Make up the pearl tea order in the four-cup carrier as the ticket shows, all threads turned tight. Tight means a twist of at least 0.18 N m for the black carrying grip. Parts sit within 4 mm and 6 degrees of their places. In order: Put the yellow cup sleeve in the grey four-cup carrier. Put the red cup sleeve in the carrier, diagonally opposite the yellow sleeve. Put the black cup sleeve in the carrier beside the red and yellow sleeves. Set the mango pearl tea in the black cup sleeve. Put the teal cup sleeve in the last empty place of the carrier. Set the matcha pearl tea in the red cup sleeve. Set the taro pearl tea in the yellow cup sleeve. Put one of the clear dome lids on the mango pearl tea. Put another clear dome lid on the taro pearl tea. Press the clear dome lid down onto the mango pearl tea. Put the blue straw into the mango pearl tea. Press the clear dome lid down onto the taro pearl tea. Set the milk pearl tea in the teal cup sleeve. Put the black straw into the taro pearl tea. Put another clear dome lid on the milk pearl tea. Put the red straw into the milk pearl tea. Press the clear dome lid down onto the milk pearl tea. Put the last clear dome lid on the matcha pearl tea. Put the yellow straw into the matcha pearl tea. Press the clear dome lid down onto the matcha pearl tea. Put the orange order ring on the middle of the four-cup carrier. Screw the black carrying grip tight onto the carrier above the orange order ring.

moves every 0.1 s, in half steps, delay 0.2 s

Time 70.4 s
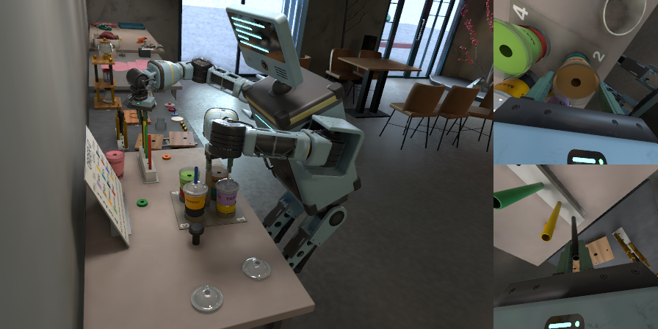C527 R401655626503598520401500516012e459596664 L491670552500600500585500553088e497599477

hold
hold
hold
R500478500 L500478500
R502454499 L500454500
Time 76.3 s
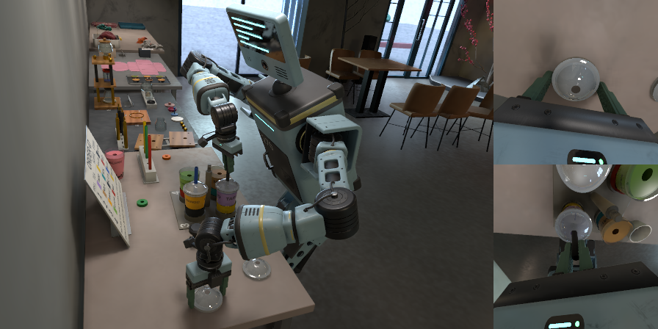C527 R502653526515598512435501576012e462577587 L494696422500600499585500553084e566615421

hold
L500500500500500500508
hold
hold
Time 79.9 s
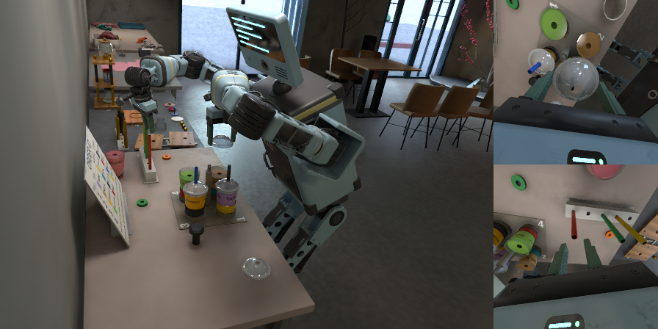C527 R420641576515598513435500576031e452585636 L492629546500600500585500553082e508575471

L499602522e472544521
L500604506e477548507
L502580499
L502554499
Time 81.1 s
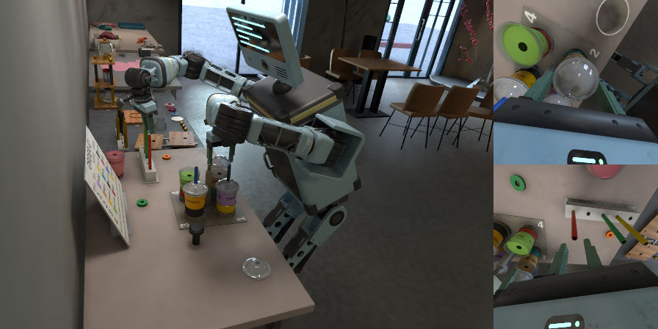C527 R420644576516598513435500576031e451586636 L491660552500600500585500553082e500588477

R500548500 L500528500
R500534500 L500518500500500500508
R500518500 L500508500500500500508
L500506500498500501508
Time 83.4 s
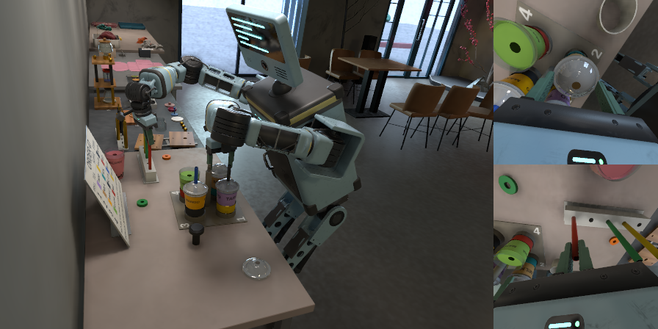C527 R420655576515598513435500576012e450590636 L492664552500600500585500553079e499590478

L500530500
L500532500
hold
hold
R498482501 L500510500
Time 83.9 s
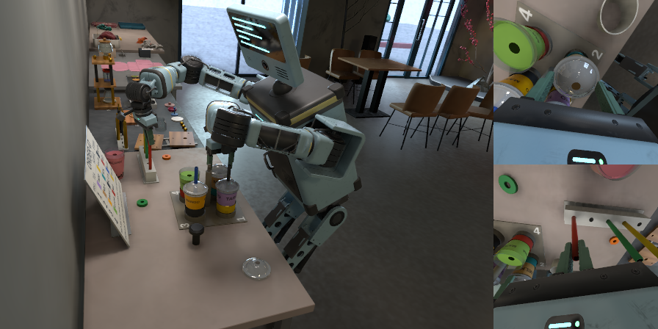C527 R421655576515598513435500576012e450591636 L492665552499600500585501553078e499591478

R498458501 L500484500
R500428500 L500444500
R509410496 L501408497500500500522e520448490
R538416488500502500500 L502394490500498500500e526440485
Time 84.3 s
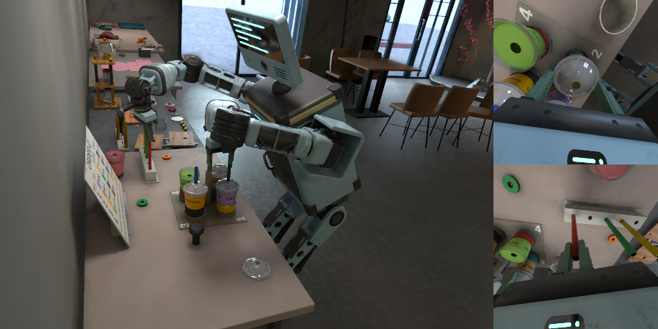C527 R420644576515598513435500576012e451587636 L491657552500600500585500553079e500588478

R565434479500504500500 L504400479e530448474
R582452474500506500500 L507420449500496500500
R591458473502506499500 L511444422500492500500
R596464471502506499500 L515476402500490500500
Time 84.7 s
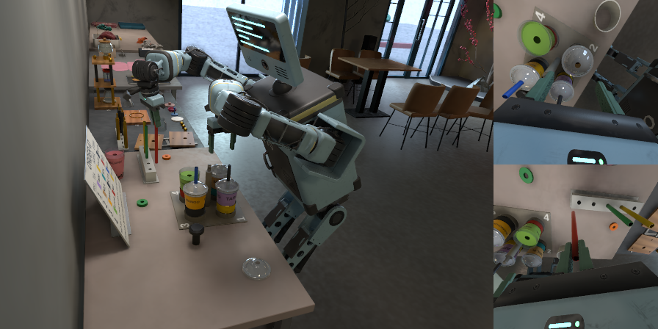C527 R435631572515598512438500579012e454579637 L493637544500600500583500555079e506578471

R595468469499508498500 L520500394500490500500e561510407
R593470469499508498500e515466489 L523514395499490498500e566518409
R594468471499506498500e517462484 L525518399499490498500e570524414
R594468471500506500500e517462480 L529522399498490501500e576528418
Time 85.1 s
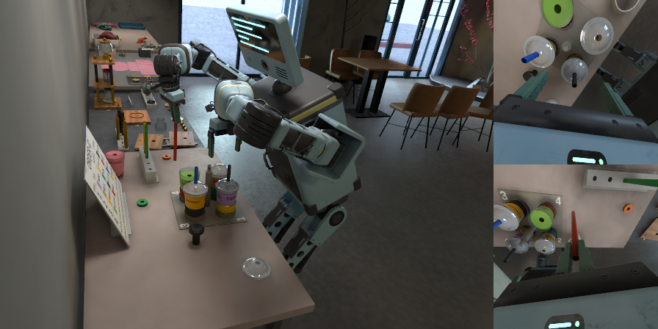C527 R455623565516598512442500582012e457573636 L497637522500600500579500561101e519579451

R595470469500506500500 L531522398498490501500e586530421
R595470469499506498500 L532520400500490500500e593532428
R593470469499506498500e506484467 L534522401499490498500e599536437
R591474473501506497500e504488464 L539522401497490499500
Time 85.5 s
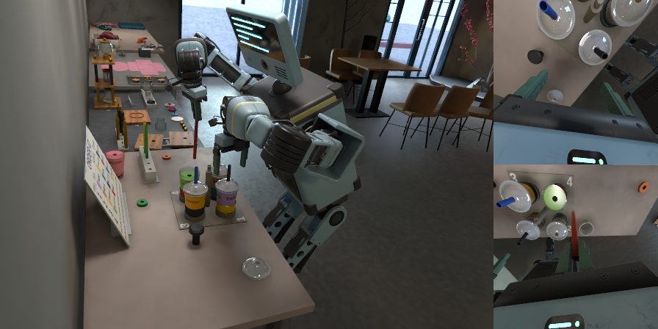C527 R476616559516598511446500584012e461564631 L504642500500600501574500567101e538586434

R584480473501506497500e503490462 L541520402498490501500
R565492479500506500500e499500466 L542520404500490500500
R542502487e494506476 L545520405500490500500
R519504494 L547524406498490501500
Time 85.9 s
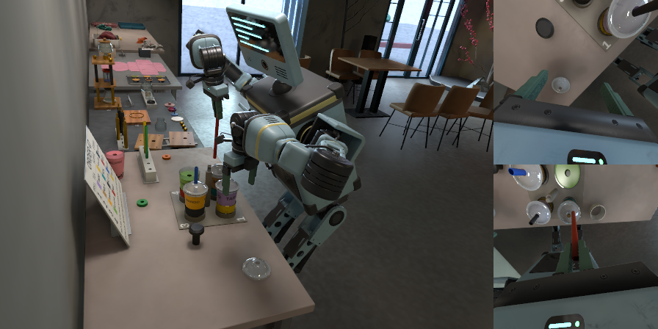C527 R492613554517598510450499586012e462563623 L513646479500600501569499572101e562595423

L549528410498490501500
L549542414499490498500
L544558425499492498500
L534578442499494498500
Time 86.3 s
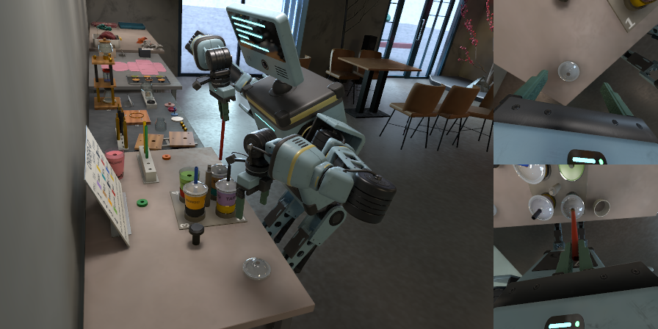C527 R493613553517598510450500586012e461563622 L524654460500600501564499577101e588605422

L523592462498496501500
L512598482
L504594494
L500574500
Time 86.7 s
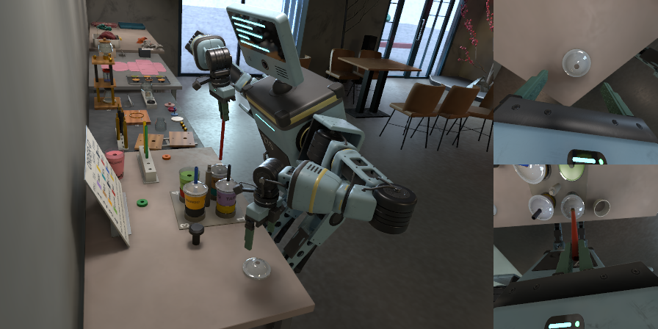C527 R493613553517598510450500586012e461563622 L528674453500600500562500579101e599611424

L499550503
L498524501
hold
L500500500
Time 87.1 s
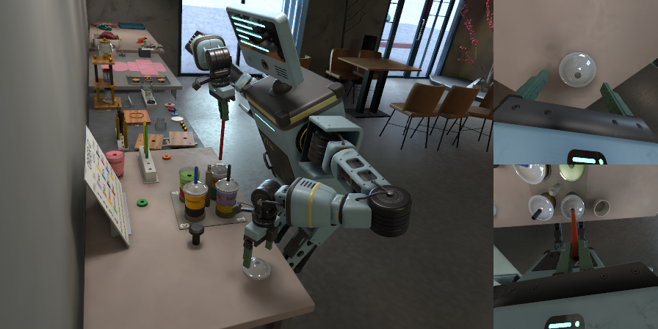C527 R493613553517598510450500586012e461563622 L528683453500600500562500579101e597612424

hold
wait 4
R499510498 L502516504500498500497
R501520497501500497500 L504532505
R501524497 L504546505
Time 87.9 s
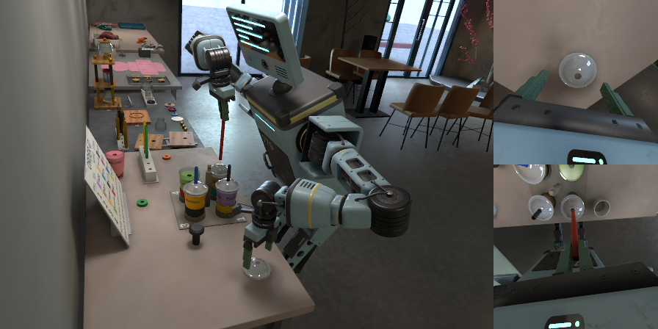C527 R493615553517598510450500586012e461563622 L528686454500600500561500579097e597613423

R499522498 L502552504502500499497
R500522500 L501542502
R500524500 L500526500500500500497
R500532500
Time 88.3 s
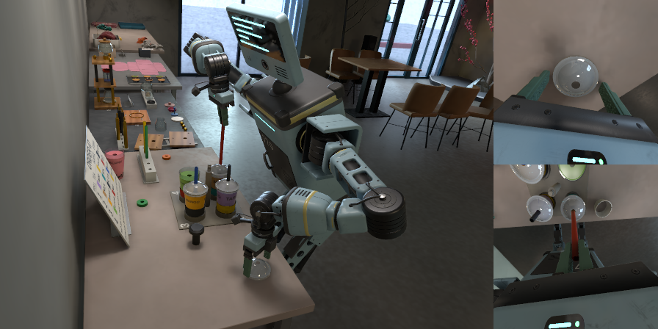C527 R493619553518598511449500586012e460566621 L529694454500600501561499579095e594614423

R500542500 L500502500500500500497
R498554501
R500562500 L500500500500500500497
R500568500e490522491
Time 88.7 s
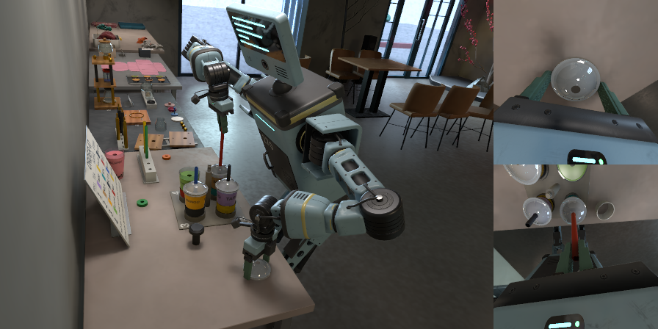C527 R493628553518598511449500586012e457569620 L529696454501600500561499579089e594614423

R500568500
R500568500 L500500500500500500497
R500566500
R498558501
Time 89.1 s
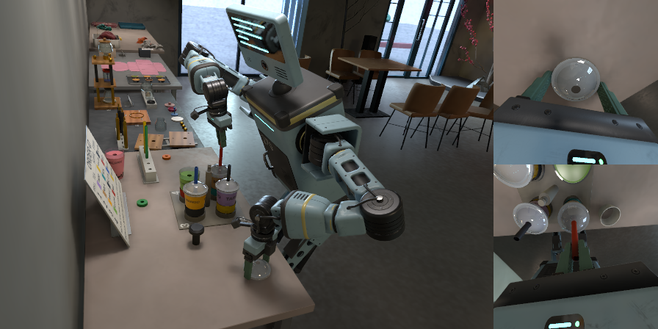C527 R493645553518598511449500586012e455575618 L529696454500600500561499579085e594615423

R500546500
R499532498 L500500500500500500497
R499518498500502500512 L500500500500500500496
R500508500 L500500500500500500508
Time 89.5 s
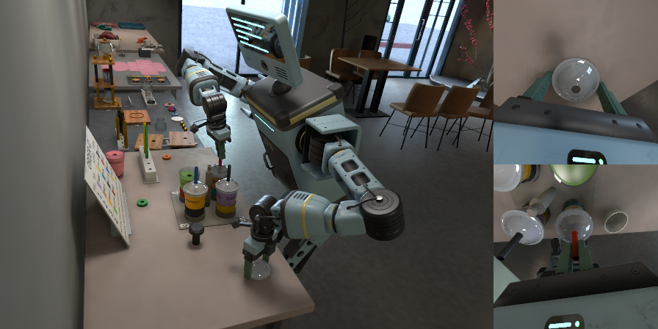C527 R493653553518598511449500586012e453580616 L529696454501600500561499579083e594615423

R500504500500500500500
L500500500500500500508
hold
hold
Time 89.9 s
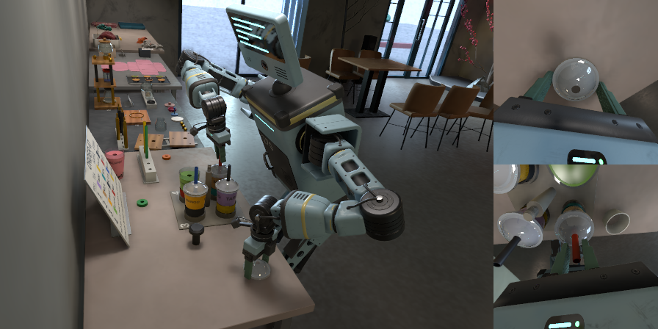C527 R493654553518598511450500586024e452581615 L529696454501600500561499579082e594615423

hold
hold
R500478500 L500478500
R497454503 L500452500
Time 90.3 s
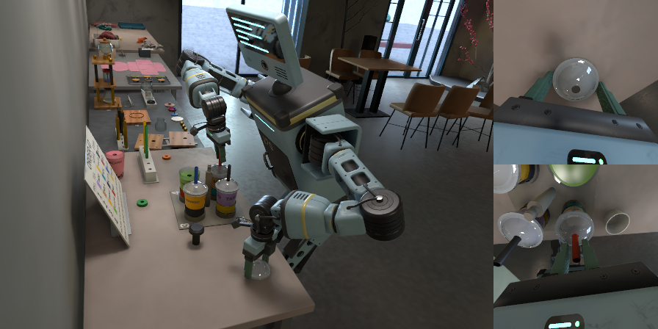C527 R493654553518598511450500586024e452581615 L529696454501600500561499579081e594615423

R484434513499496503500 L502422499
R465430525499492503500 L501402502500500500500
R440450543497486503500e508486566 L492394512
R417478556497480503507 L483398522
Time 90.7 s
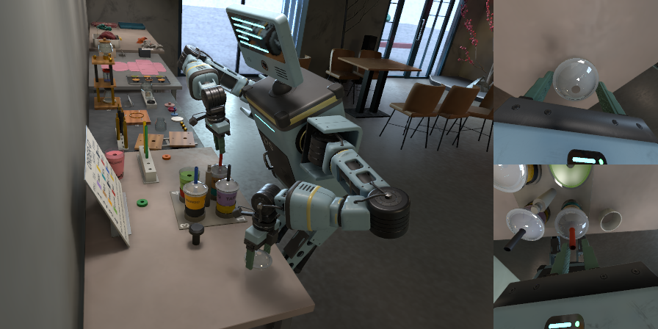C527 R488640556516598510446500584024e454576622 L529677455500600500561500579081e598613424

R407494563497478503500 L468408542
R407500563498480505500 L456422560
R407502563496480506500 L446438573
R407504563496478506500 L441450581
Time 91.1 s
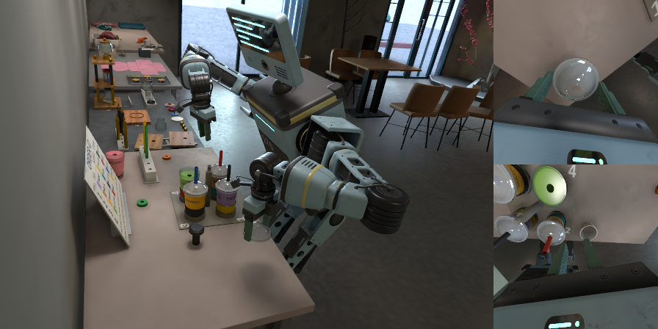C527 R471639568512599510435500576031e455579640 L523660463500600500561500579081e588609422

R407504563496478506500e514524565 L438460585e375430507
R407504563496478506500e517520560 L437464587e379422522
R407502563495478504500e516522554 L437464587e379438533
R408502560495478504500 L439468586e383458542
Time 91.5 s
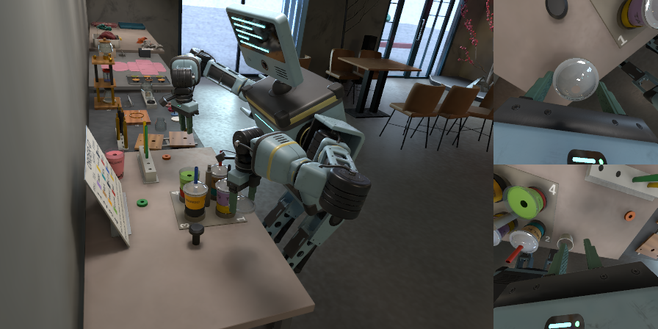C527 R448640584507599508423500563031e457585654 L508650483500600500561500579081e561597423

R408502560495478504500 L438466585e393462549
R409502562495480504500 L436466585e398464558
R407502563493480505500 L437464587e407464563
R408504560493478505500 L439466586e416466568
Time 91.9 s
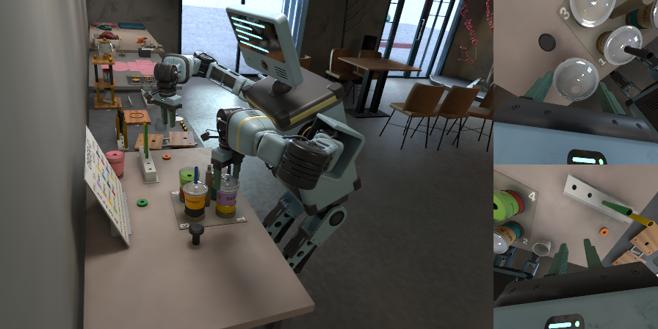C527 R428640597504600505414501551031e460590663 L494642501500600500561500579081e537588434

R411502557495478504500 L438466585
R417502555495480504500 L438468585
R434502543497484503500 L438466585
R456500529497490503500 L438468585e442478585
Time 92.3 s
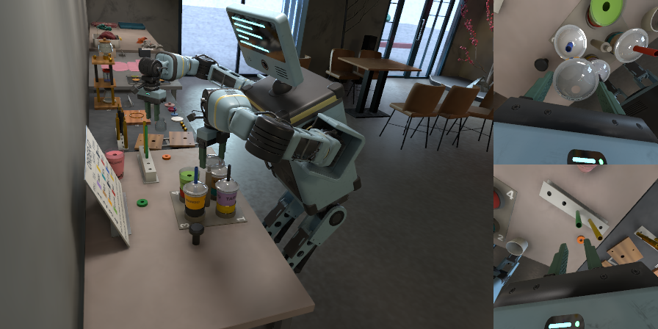C527 R410641610501600501407501537031e461594666 L481635520500600500561500579081e519582450

R479498513 L438480585e447482590
L438496585e448498589
R499500498500498500500 L448534572e454520571
L461572551e464536548
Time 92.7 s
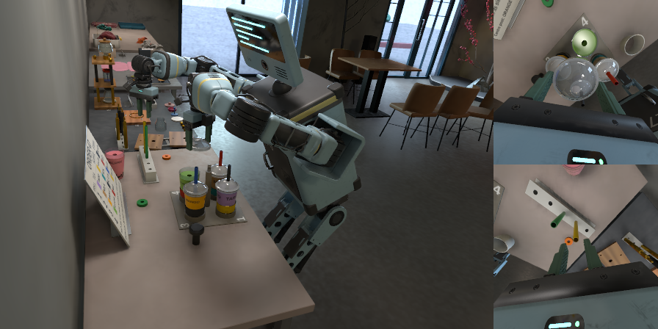C527 R406641612500600500406500535031e461594666 L469631536500600500561500579081e507579469

R499500498500500500500 L479596526e474544522
L494600507
L500578500
L502556499
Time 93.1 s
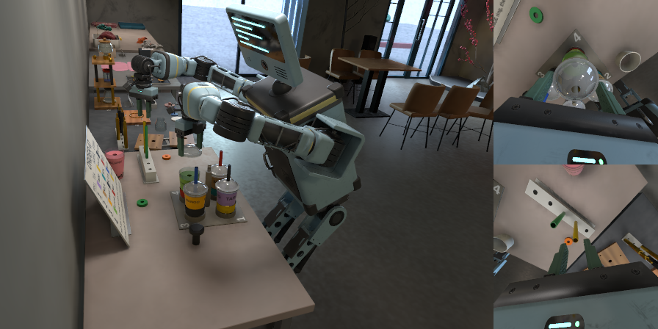C527 R405641612500600500406500534031e461594666 L464651543500600500561500579081e500587476

L502528499
hold
L499500498
hold
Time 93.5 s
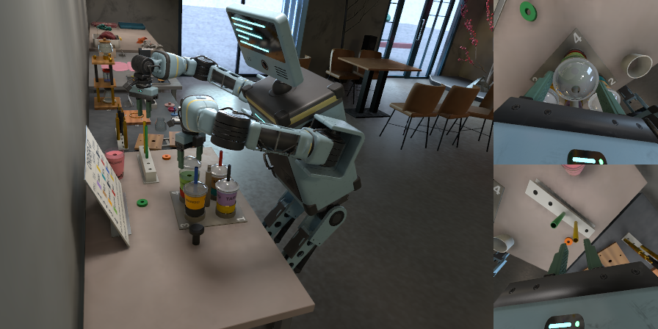C527 R405641612500600500406500534031e461594666 L464657543500600500561500579081e499592476

R500502500 L499502498
R500516500 L499514498
R502532499 L499526498
R501548502 L499534498
R500558500 L499534498
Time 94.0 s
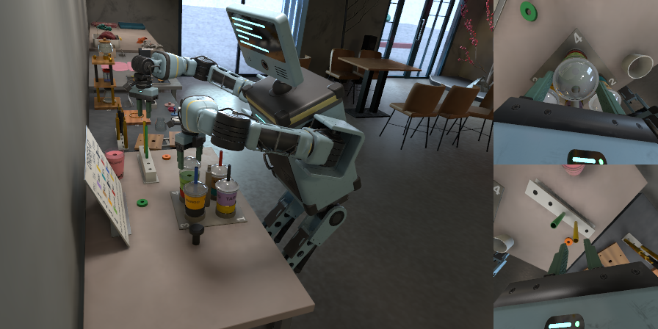C527 R406644612500600500406500534031e461596666 L464660543500600500561500579081e499593476

R500552500 L500526500e498508501
R500536500 L501516502500500500508
R500518500 L500508500500500500508
L500508500500500500508
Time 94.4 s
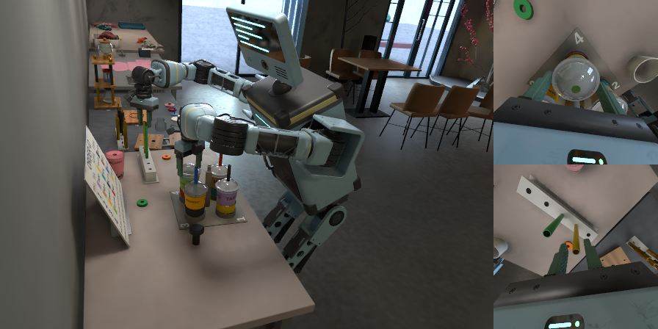C527 R406654612500600500406500534031e461599667 L463664543500600500561500579084e499595476

L499504498500500500508
R500498500500500500478 L500500500500500500510
hold
hold
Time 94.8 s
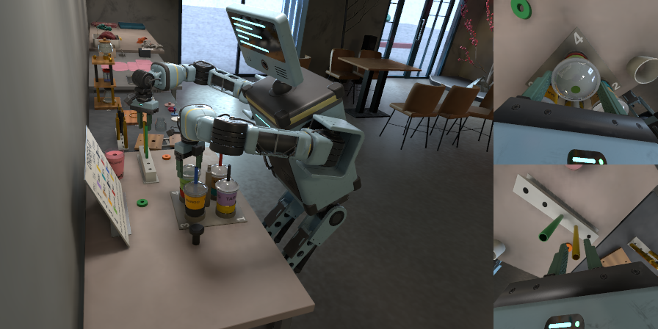C527 R406655612500600500406500534031e461600667 L464666543500600501561499579092e498596476

hold
hold
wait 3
L500490500
L502482499500500500483
